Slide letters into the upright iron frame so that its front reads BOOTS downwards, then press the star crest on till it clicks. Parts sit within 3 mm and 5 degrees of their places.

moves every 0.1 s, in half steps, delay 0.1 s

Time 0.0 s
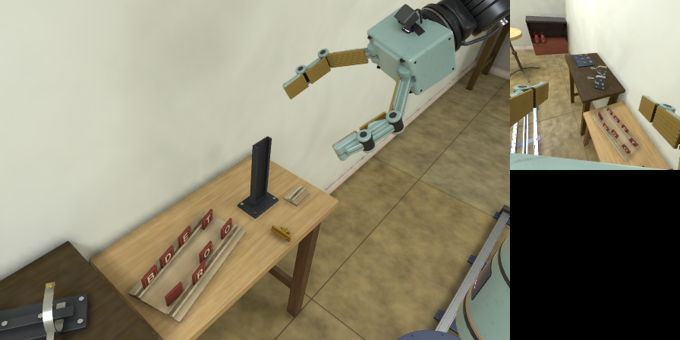C541 R526590388420553471464498593176e665457384

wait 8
B500496500
B500485500
B500469500
B500455500
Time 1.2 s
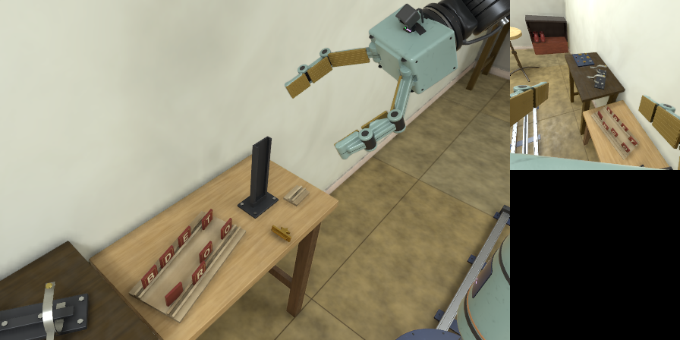C541 R529590392420553471465498594176e669457388

B500449501
B500451501
B500461500
B500475500
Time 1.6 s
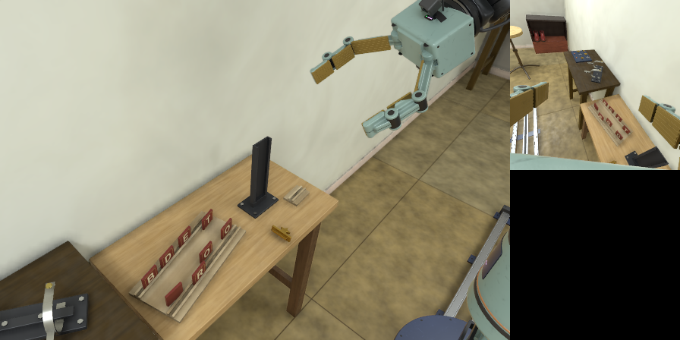C541 R543590407420553471464498593176e682457403

hold
hold
hold
hold
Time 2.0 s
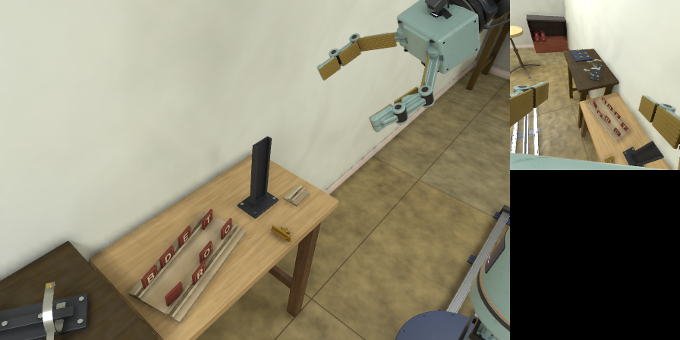C541 R544590408420553471464498593176e683457404

hold
hold
hold
R487518513500500500460
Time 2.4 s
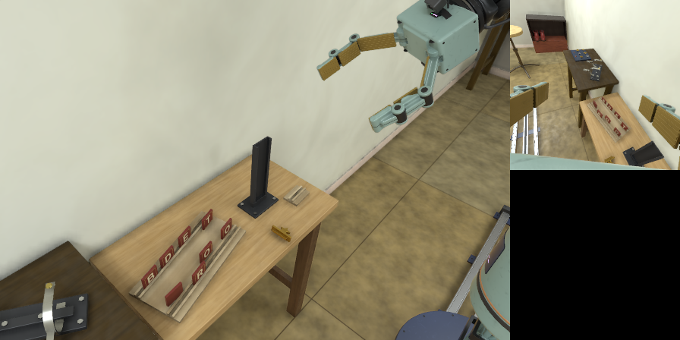C541 R544590408420553471464498593176e684457404

R471540528500498497460
R452564542499496496460
R446576544498494491460
R444586545499494488460
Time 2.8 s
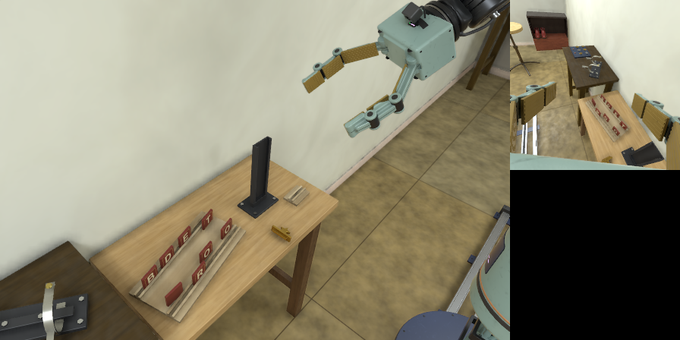C541 R536601415423555468462500592139e665460413

R440590544499492486460
R444590538499492483460
R444592535499492483460
R445596527499490483460
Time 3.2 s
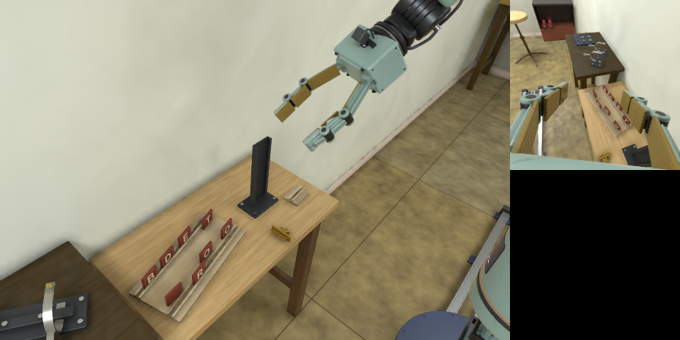C541 R525618423431562463456505590106e646466424

R446598521499490483460
R447598516499490483460
R447598510499492483468
R445598504499492483500
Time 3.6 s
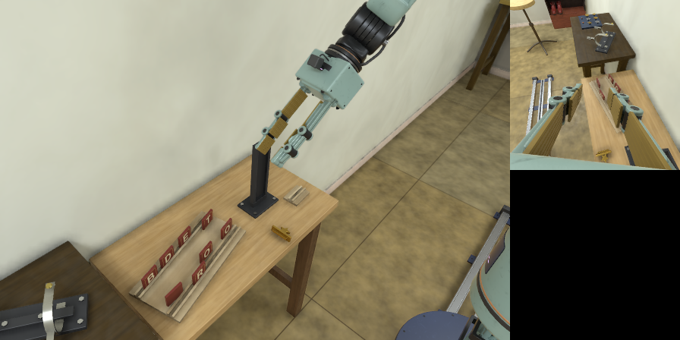C541 R513641427445570455449514585041e617482438

R445600497498490484500
R445598491499490486500
R445598487497490487500
R444594480496490485500
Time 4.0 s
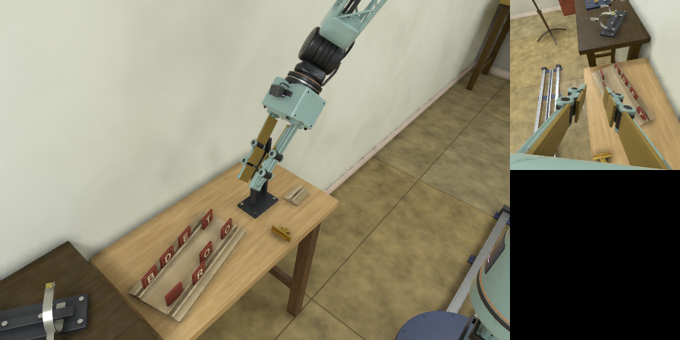C541 R502661426458575449444523580038e595499443

R440594478496490485500
R438590475497490487500
R436588469496490488500
R433586468496490488500
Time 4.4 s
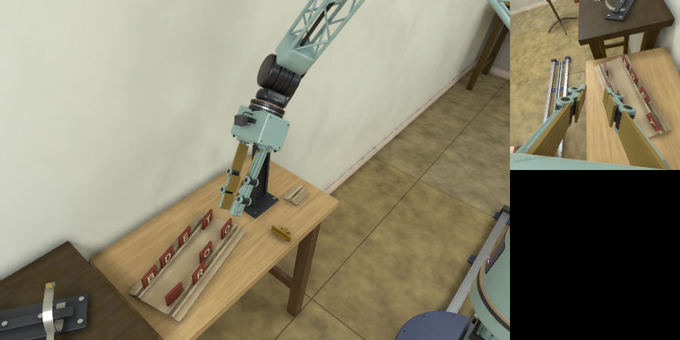C541 R489681421472577443440532573038e576519445

R429582466495490486500
R425576465494492489500
R422574467494492489500
R423566469495494494500
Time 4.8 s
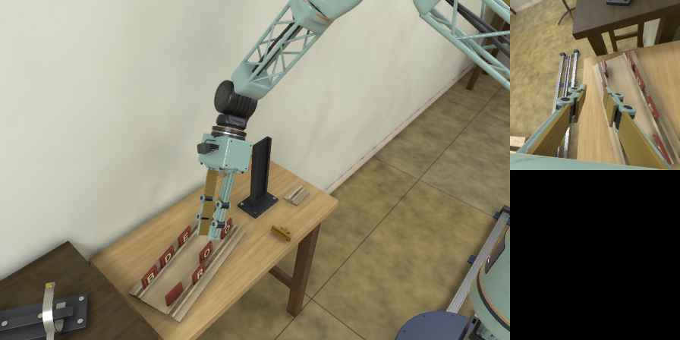C541 R476695415484578439438541567038e563536444

R425560472496498498500
R435544474
R447534480498502504500
R470516490
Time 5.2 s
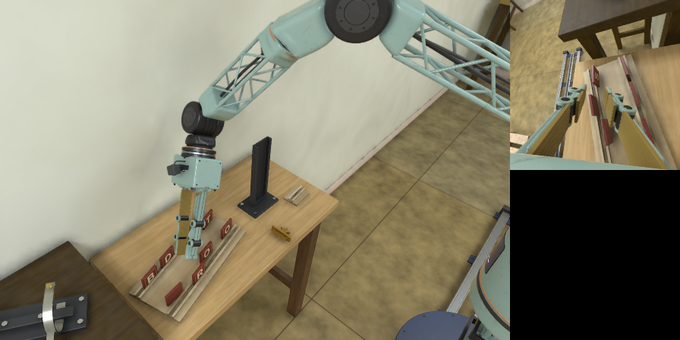C541 R462707410491577437438545564038e551557441

R488504497
hold
hold
R503494485501502504500
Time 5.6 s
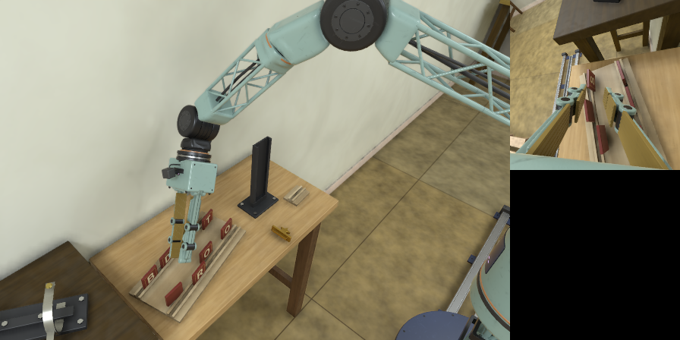C541 R459709409489576436438545564038e549561440

R507488470502500509500
R508488464503496520500
R506490472503494530500
R506492478503494533500
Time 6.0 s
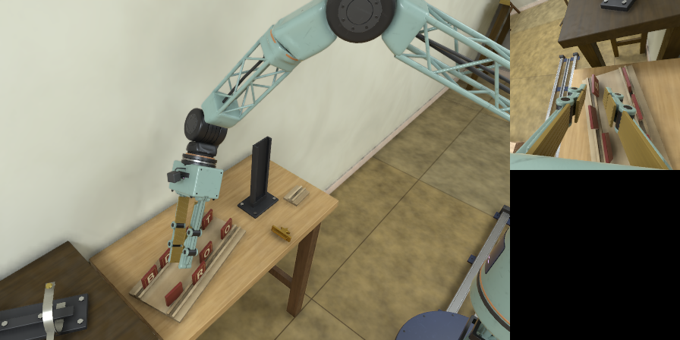C541 R460707403482576437433537564038e551556437

R506490478506494534500
R505494476506494534500
R505492476506494534500
R503502480506494531500
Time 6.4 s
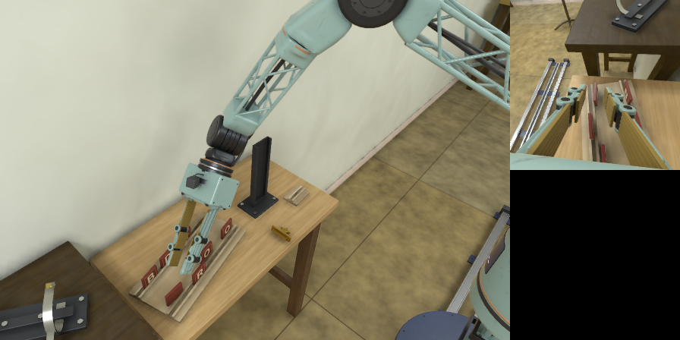C541 R461705398466571439423517562038e554548435

R501510482506494528500
R498522484504496522500
R495528486503498513500
R494520492
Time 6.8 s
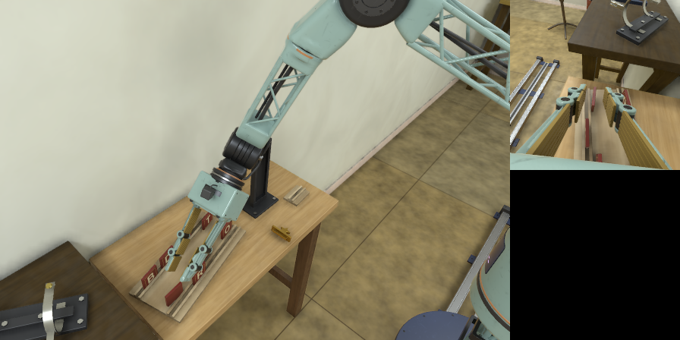C541 R461708395456567440420500560038e554547433

R498508497
hold
hold
R495516494
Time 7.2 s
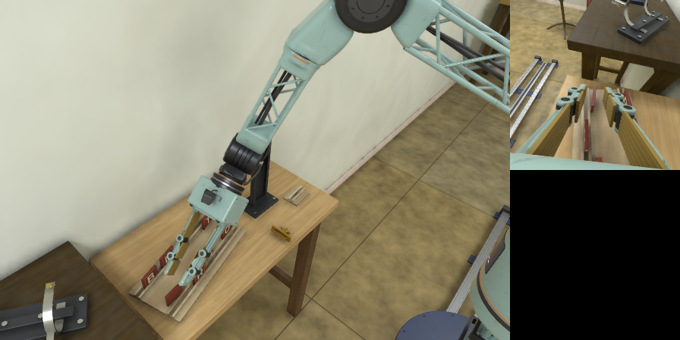C541 R461710394455566440420500560038e552549432

R490532487
R488544484
R490540487500500500481
R493534490
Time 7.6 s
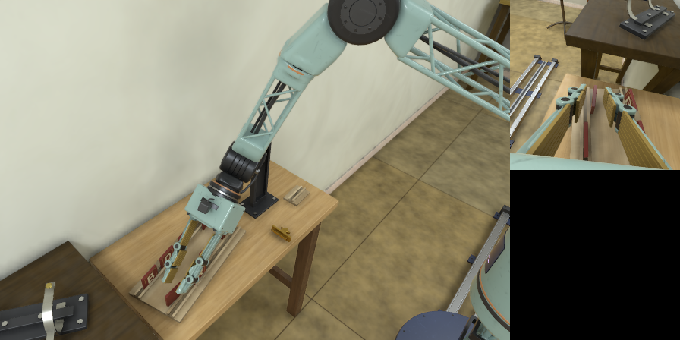C541 R459717391456567440419500559038e549556431

R495526494500502500462
R499514496
hold
R500502500
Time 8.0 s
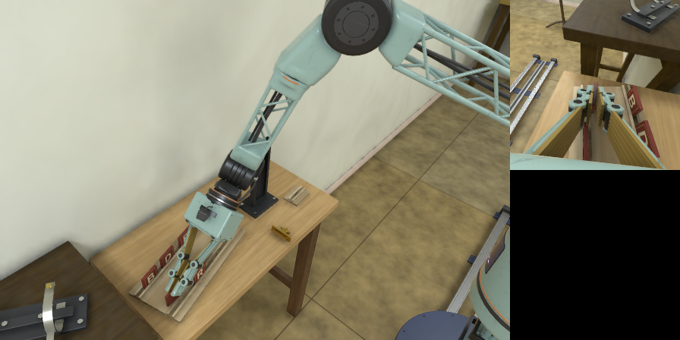C541 R458721391455567440420500560007e548559430

R500498500
R502474503
R505446509501498502500
R514420527504490505500
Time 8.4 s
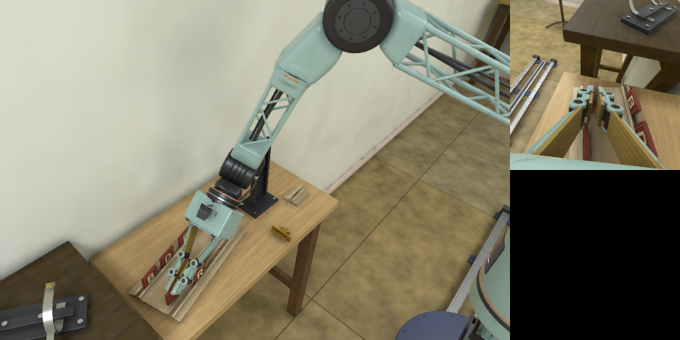C541 R459716391455566440420499560006e550555430

R521414544506478511500
R525422552510458520500
R523434550515440529500
R521444547519430531500
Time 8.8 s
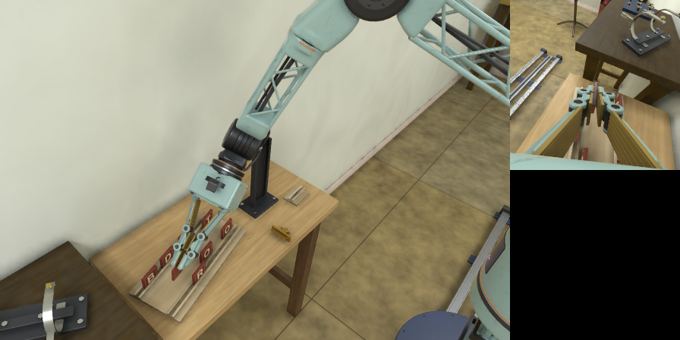C541 R463700401462566436409483537006e556544438

R523448546519426531500
R523452546520424530500
R523456546520422530500
R523456546521422527500
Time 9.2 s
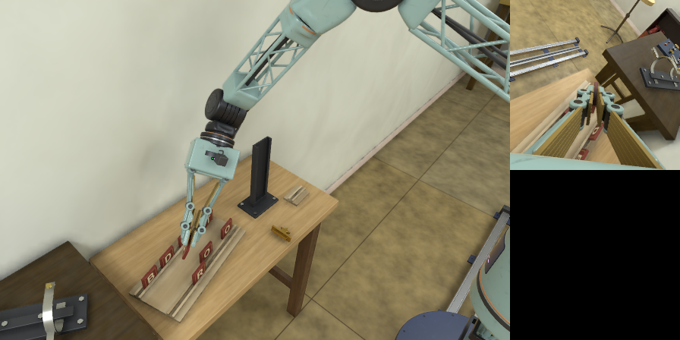C541 R467691408480569430408463490006e558544443

R523456546523422523500
R524458547526422520500
R524458547528422516500
R525458549531422511500
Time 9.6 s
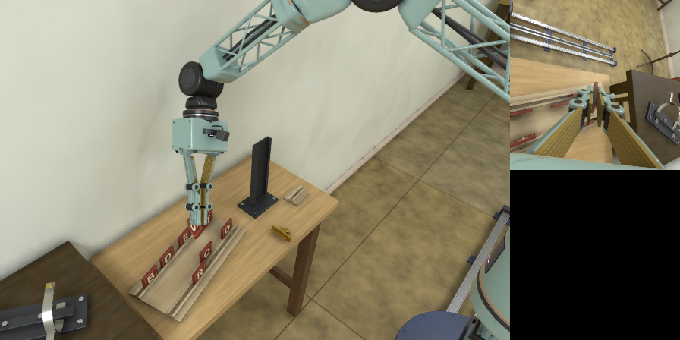C541 R473680419507580440440455433006e558543441

R523458550535422509500
R525456552536422505500
R525454552537422499500
R526456553541422494500
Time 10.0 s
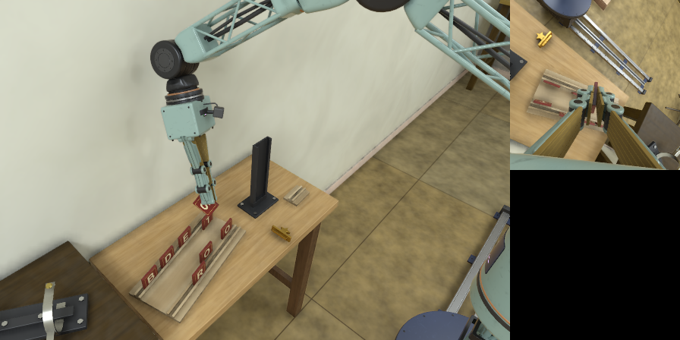C541 R478671429527591469488472405006e557540432

R524456555541422488500
R525456556542424483500
R525458559543426477500
R527460558541430471500
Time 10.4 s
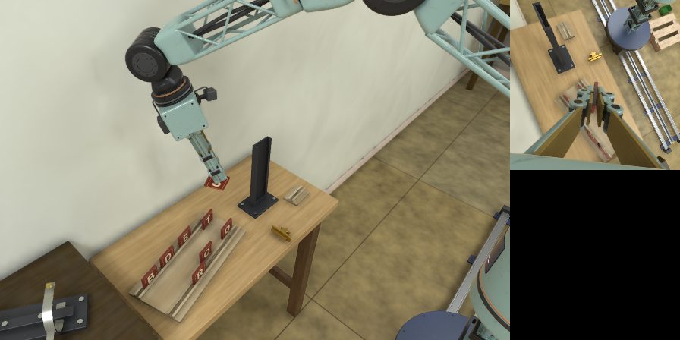C541 R483662441540591511537495407006e556537417

R526462553538436468500
R525468552534446466500
R526472553530458467500
R528478559524472472500
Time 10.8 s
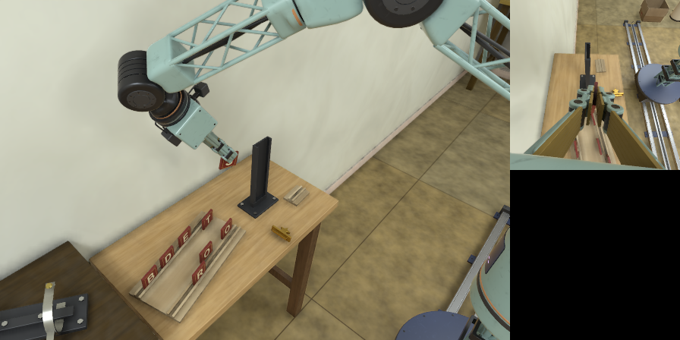C541 R488656450546577544567502426006e555538408

R531482560517486479500
R532490551509494488500
R529496538
R517498522
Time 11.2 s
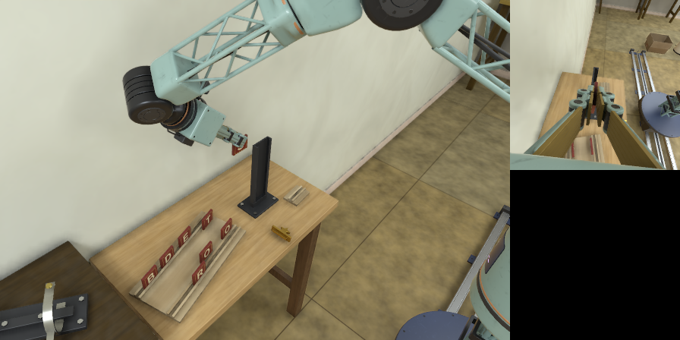C541 R495653462550567555574500433006e555538409

hold
hold
R499500498502500499500
hold
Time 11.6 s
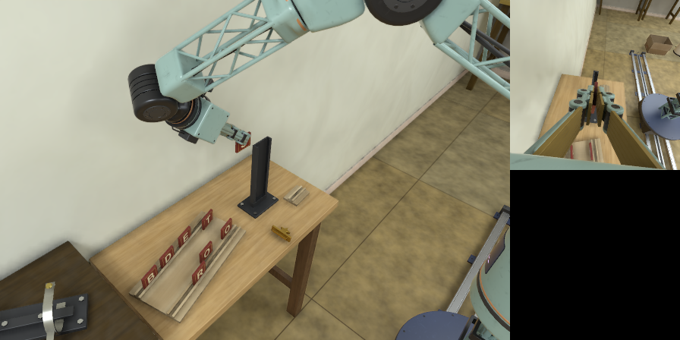C541 R496653463550567555574500433006e555537409

R502500503
R514498515
R526498530
R540500545
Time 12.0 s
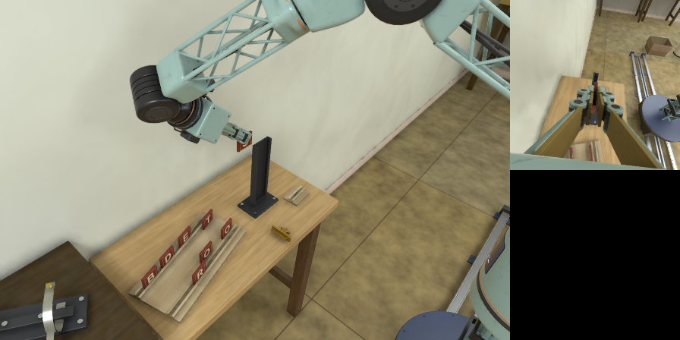C541 R497653465550566556574500433006e556537410

R549502553
R549506553
R540510545
R528514529
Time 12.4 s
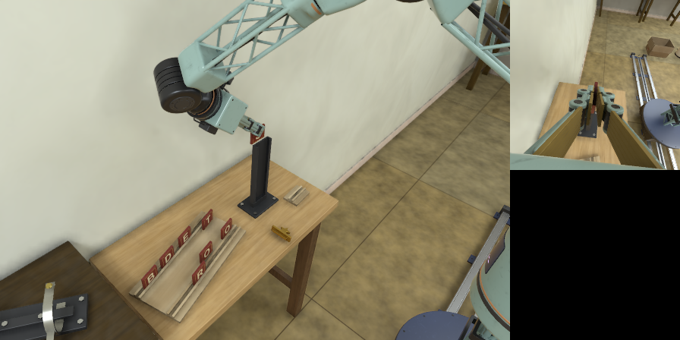C541 R508654476550567555574500433006e561530417

R517516519
R509510508
hold
hold
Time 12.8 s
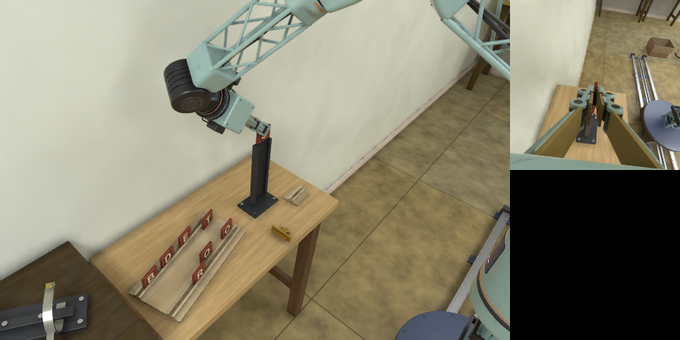C541 R510657479550566555574500433006e561530419

hold
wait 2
R498504501
R497508500
R497512500
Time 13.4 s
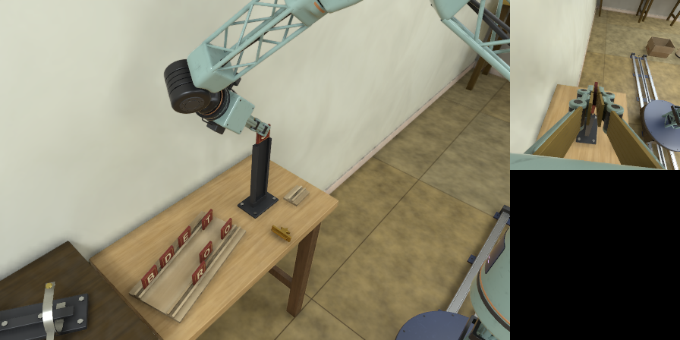C541 R510658479550566555574500433006e561530419

R500512500
R500510500
R500510500
hold
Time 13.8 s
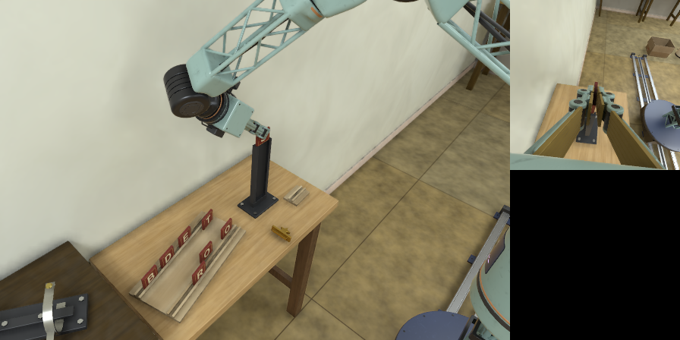C541 R510660479550566555574500433006e560532419

hold
hold
hold
hold
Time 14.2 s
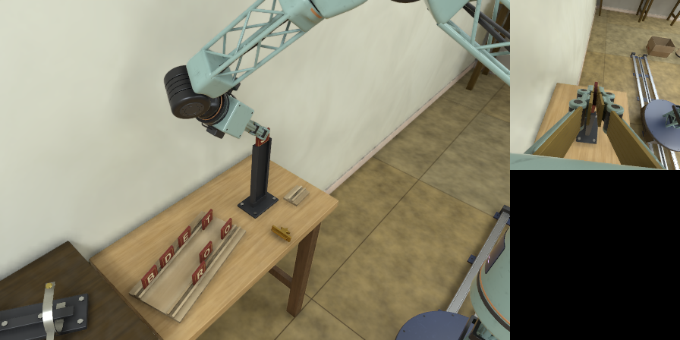C541 R510660479550566555574500433006e560532419

R495506504
R492512509
R485514514
R481512517504500502516
R481508517
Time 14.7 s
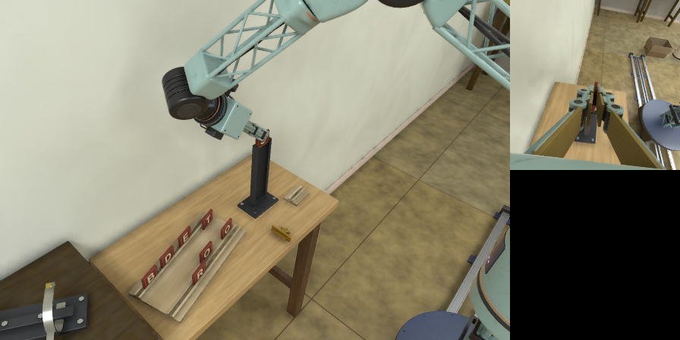C541 R510662479553566554573496432006e558536420

R485506514505498506500
hold
R493498508505496506506
R490504507510488510500
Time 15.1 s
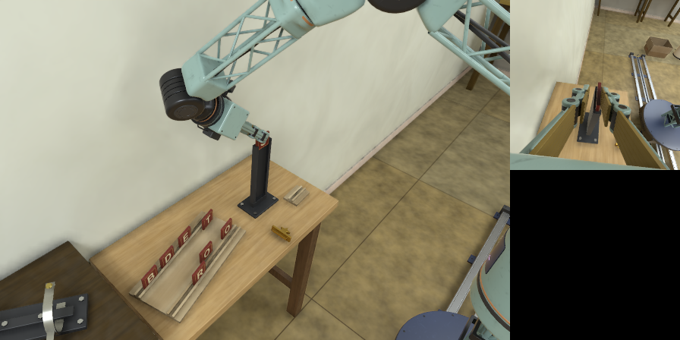C541 R508663481551566555574499433029e558536420

R492512503515478516509
R491518505519470521500
R491524502516470521500
R491530505511480514500
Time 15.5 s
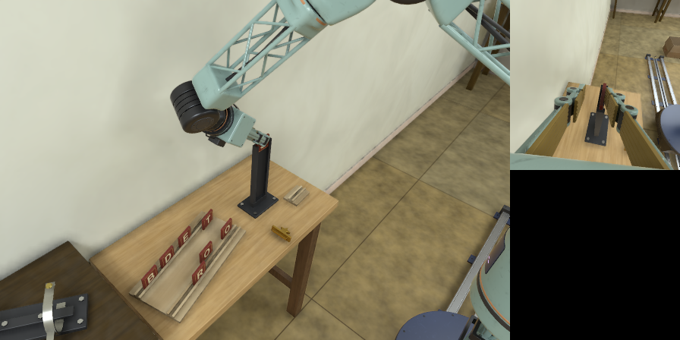C541 R507665481538565566581511443043e560530415

R489544509
R489562511
R489574511500498503507
R491586512501496504500
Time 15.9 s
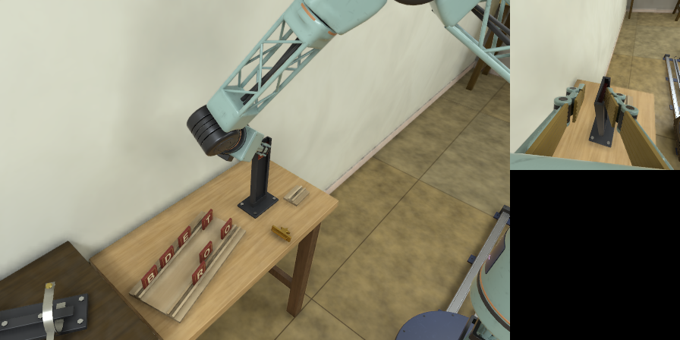C541 R507674480530563571584517449043e559532413

R490590510
R490592510
R490592510
R490590510
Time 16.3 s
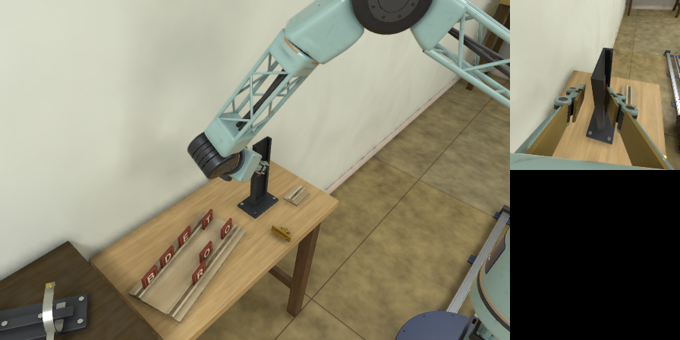C541 R507694480531563571584516449044e550547413

R490588510
R490578510
R490566510
R490548510
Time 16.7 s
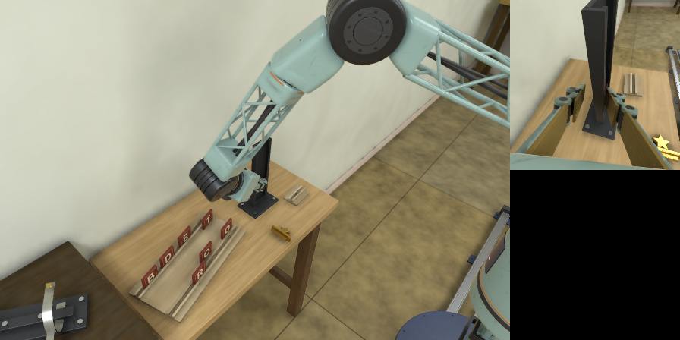C541 R507710480531563571584517449044e545559414

R490532510
R490514510
hold
hold
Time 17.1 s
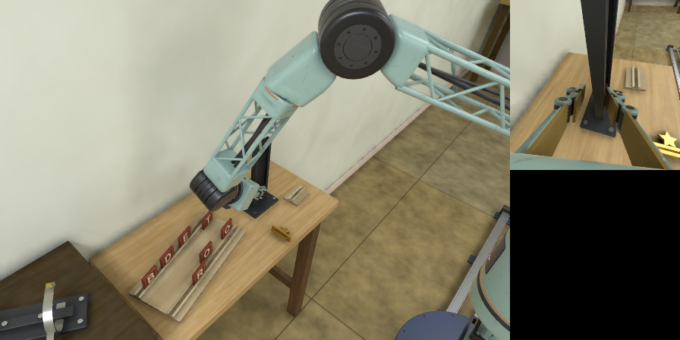C541 R507715480531563571585516449044e544562414

R500508503501496504505
R504508492
R495508474
R477504454500498503500
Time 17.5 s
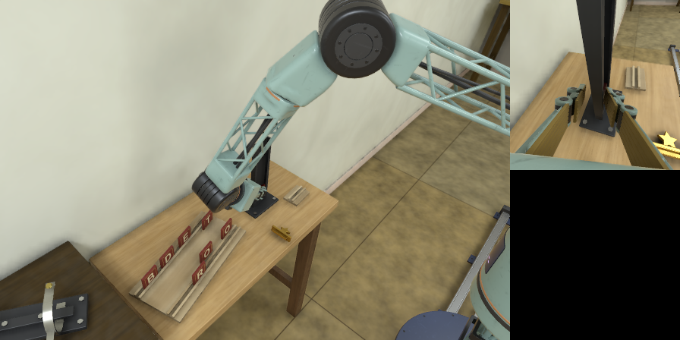C541 R507716480529563572585517450039e544562413

R460500432500502503500
R453498423498506504500
R459494443495520516500
R471490472490538530500
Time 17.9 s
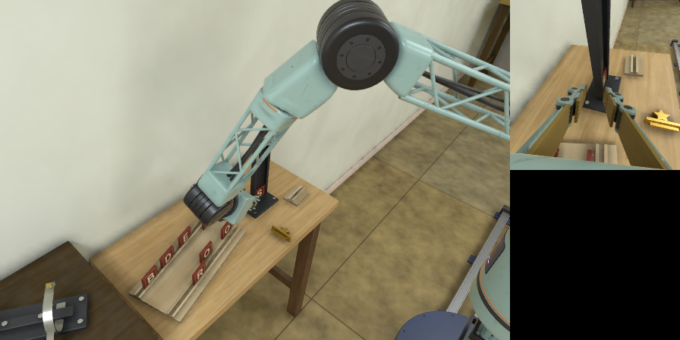C541 R499716465528565571583520449039e543564403

R480486493486554538500
R482488499483562541500
R482488499483566541500
R483488501484570538500
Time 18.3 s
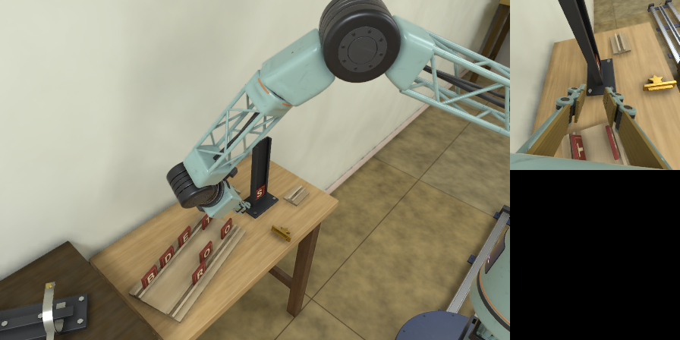C541 R495714463533577554551534421039e545559413

R483486498484572535500
R482488499482572532500
R482486499482574529500
R480486500481574527500
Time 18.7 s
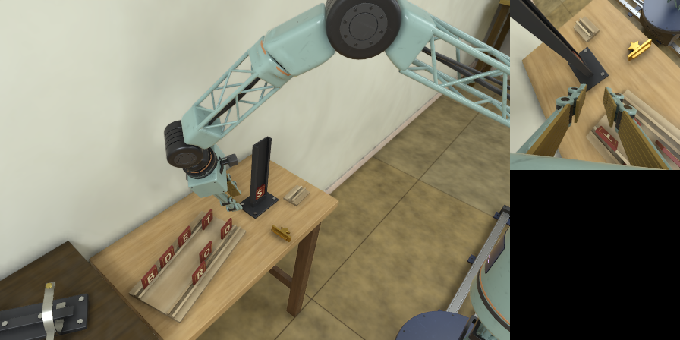C541 R491711462534590529498531405039e549555425

R480486500480576526500
R483486501480576526500
R483488501479576521500
R482486499477576520500
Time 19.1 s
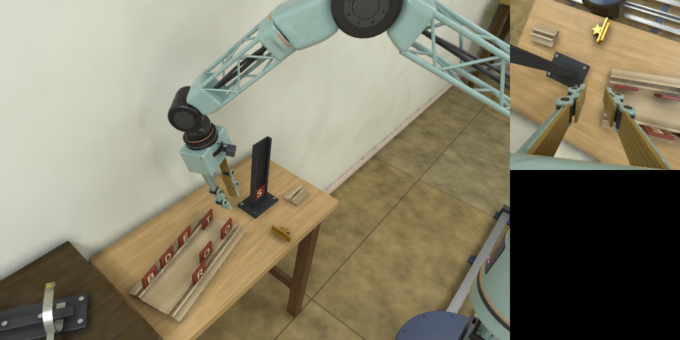C541 R487709461525597502446516418039e554550438

R478486501478576517500
R480486500478578514500
R479488499477578513500
R480490500476578511500
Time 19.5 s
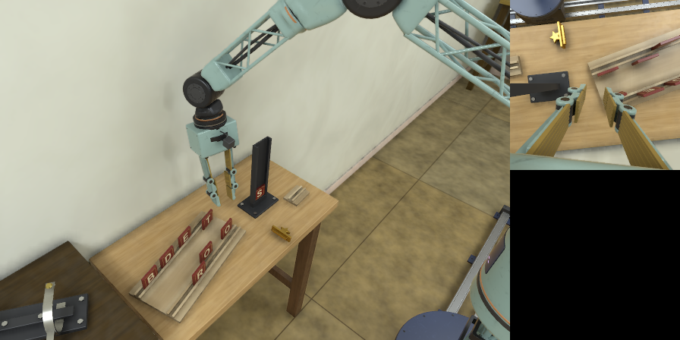C541 R483706461510597479410500457039e559546449

R478488501476576508500
R477492500475574504500
R480496497476568501500
R482502499479560499500
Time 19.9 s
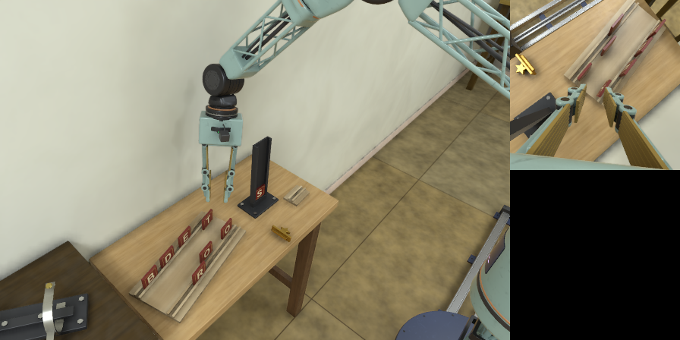C541 R479704460493594466400494502039e563544456

R484506499482550499500
R485512497483540498500
R488524494489526499500
R491532492494514499500
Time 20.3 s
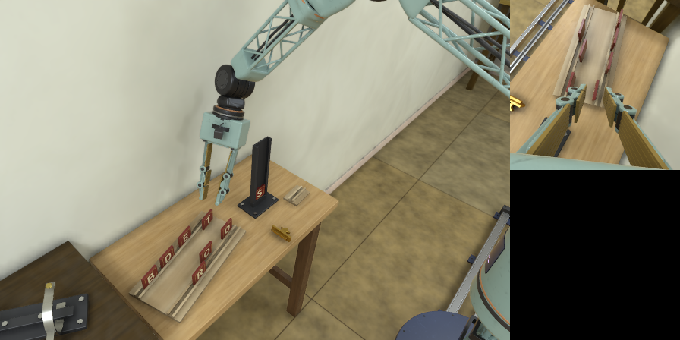C541 R475705460481589459408498539039e565544460

R495524494
R499508498498502501500
hold
hold
